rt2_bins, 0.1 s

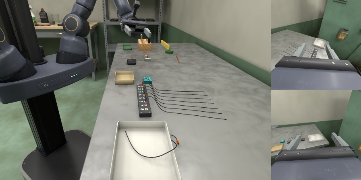R 342 -282 310, 92 38 -11, 38 -92 8, 110. L 466 201 227, 75 -65 -14, -64 -76 12, 72. Camera 862 -368 328, -52 72 -46, 81 59 0

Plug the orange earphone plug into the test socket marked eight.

0 128 128 128 128 128 128 0 140 116 122 130 128 125 112
